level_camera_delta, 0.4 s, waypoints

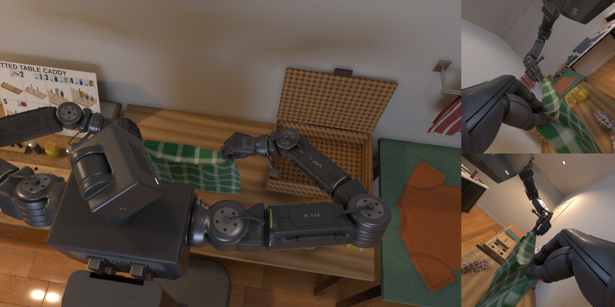R -7 1015 507, -52 85 8, -84 -52 13, 0, tips 14 32 105, 17 42 106, 7 41 106, -10 38 102, -23 40 92. L -277 1016 547, 52 85 -7, -84 53 12, 0, tips 10 -32 105, 17 -40 105, 2 -41 106, -11 -38 102, -24 -40 92. Base. Camera 1420, 1 89 45, 100 -1 0

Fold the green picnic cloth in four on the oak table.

R498510492t503529485i499485493m497492496r500500500l500500500 L499510491t506472487i499513494m502508496r500499500l500499500
